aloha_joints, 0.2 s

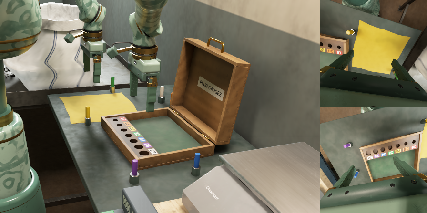R joints 63 27 -108 85 -135 70 -130, 389 -144 1005, 0 0 -100, 0 100 0, 110. L joints 63 35 -119 88 77 -56 85, 351 215 966, -1 1 -100, 0 100 1, 110. Torso joints 633. Base. Camera -30 -1106 1426, 41 83 -39, 91 -42 7
[1.104, 0.605, -2.083, 1.527, 1.346, -0.977, 1.483, 1.00, 1.091, 0.465, -1.880, 1.476, -2.350, 1.224, -2.277, 1.00, 0.633, 0.000, 0.000, 0.000]

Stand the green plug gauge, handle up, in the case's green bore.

[1.104, 0.599, -2.083, 1.523, 1.349, -0.979, 1.483, 1.00, 1.090, 0.468, -1.879, 1.472, -2.346, 1.220, -2.283, 1.00, 0.633, -0.001, 0.001, -0.001]
